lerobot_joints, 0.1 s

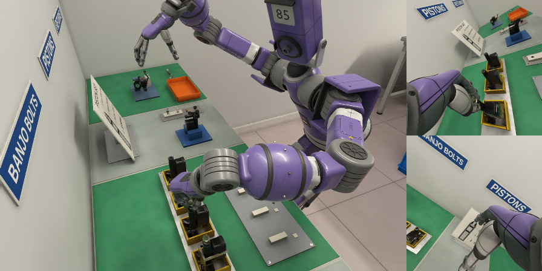R joints 155 28 -71 74 -101 102 -136, 586 -121 1182, 0 0 -100, 100 0 0, 96, tips 15 -12 123, 21 106 124, 4 106 125, -13 107 122. L joints 131 52 -83 66 115 -75 -45, 626 286 937, 0 -1 -100, -52 85 0, 5, tips 15 -37 124, 23 -58 125, 6 -57 125, -10 -43 56. Torso joints 281. Base. Camera 733 726 1491, -26 -76 -59, -94 35 -4
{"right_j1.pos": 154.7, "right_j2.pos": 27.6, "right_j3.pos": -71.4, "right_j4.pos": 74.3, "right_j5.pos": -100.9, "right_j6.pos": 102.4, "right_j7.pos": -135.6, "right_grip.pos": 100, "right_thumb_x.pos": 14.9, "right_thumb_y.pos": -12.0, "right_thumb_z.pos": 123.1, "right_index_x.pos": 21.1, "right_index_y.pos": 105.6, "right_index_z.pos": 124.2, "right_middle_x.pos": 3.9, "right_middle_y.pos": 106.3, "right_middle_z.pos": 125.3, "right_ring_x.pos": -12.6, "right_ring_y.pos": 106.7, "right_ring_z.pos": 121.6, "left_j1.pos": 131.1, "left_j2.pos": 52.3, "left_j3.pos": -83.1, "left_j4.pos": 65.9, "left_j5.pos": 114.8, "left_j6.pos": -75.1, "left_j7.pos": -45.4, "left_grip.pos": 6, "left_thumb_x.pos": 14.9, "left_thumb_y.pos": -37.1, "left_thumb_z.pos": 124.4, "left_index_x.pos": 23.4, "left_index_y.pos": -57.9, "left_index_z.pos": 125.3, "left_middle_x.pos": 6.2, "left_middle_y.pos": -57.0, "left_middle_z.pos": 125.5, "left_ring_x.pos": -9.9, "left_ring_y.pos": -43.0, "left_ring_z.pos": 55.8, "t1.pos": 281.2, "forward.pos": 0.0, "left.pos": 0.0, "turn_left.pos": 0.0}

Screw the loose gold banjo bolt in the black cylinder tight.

{"right_j1.pos": 154.7, "right_j2.pos": 27.6, "right_j3.pos": -71.3, "right_j4.pos": 74.3, "right_j5.pos": -100.9, "right_j6.pos": 102.5, "right_j7.pos": -135.6, "right_grip.pos": 100, "right_thumb_x.pos": 14.9, "right_thumb_y.pos": -12.0, "right_thumb_z.pos": 123.1, "right_index_x.pos": 21.1, "right_index_y.pos": 105.6, "right_index_z.pos": 124.2, "right_middle_x.pos": 3.9, "right_middle_y.pos": 106.3, "right_middle_z.pos": 125.3, "right_ring_x.pos": -12.6, "right_ring_y.pos": 106.7, "right_ring_z.pos": 121.6, "left_j1.pos": 131.1, "left_j2.pos": 53.1, "left_j3.pos": -83.3, "left_j4.pos": 67.5, "left_j5.pos": 113.8, "left_j6.pos": -73.7, "left_j7.pos": -42.8, "left_grip.pos": 0, "left_thumb_x.pos": 14.9, "left_thumb_y.pos": -36.1, "left_thumb_z.pos": 124.4, "left_index_x.pos": 23.4, "left_index_y.pos": -58.9, "left_index_z.pos": 125.3, "left_middle_x.pos": 6.2, "left_middle_y.pos": -58.0, "left_middle_z.pos": 125.5, "left_ring_x.pos": -9.9, "left_ring_y.pos": -43.0, "left_ring_z.pos": 55.7, "t1.pos": 281.2, "forward.pos": 0.0, "left.pos": 0.1, "turn_left.pos": 0.0}
